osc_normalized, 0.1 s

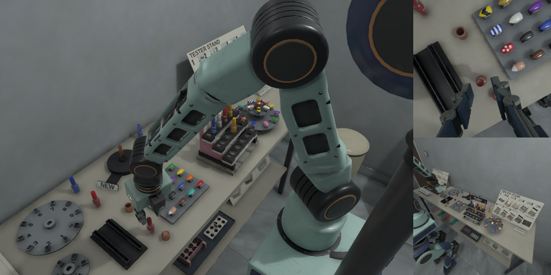R 399 180 103, 23 -8 -97, -27 -96 1, 33. Base. Camera -22 472 796, 46 -60 -65, -79 -61 0

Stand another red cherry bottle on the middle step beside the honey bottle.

[0.005, 0.005, -0.022, 0.009, -0.001, -0.001, 0.52, 0.000, 0.000, 0.000]
